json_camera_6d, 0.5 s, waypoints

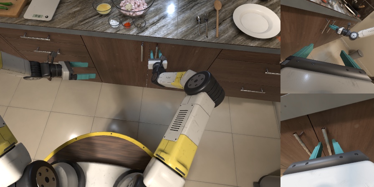R 100 -266 1057, -3 -73 69, 100 -3 1, 40. L -279 -128 883, 80 -10 60, 53 59 -61, 110. Camera 1586, 0 -39 -92
{"right": {"position": [0.100, -0.266, 1.057], "rotation": [-0.011, -0.686, -0.728, 1.000, -0.028, 0.012], "gripper": 0.040}, "left": {"position": [-0.279, -0.128, 0.883], "rotation": [0.294, -0.800, -0.524, 0.529, 0.592, -0.607], "gripper": 0.110}}

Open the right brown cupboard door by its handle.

{"right": {"position": [0.101, -0.266, 1.056], "rotation": [-0.011, -0.685, -0.728, 1.000, -0.028, 0.012], "gripper": 0.000}, "left": {"position": [-0.279, -0.128, 0.883], "rotation": [0.294, -0.799, -0.524, 0.530, 0.593, -0.607], "gripper": 0.110}}
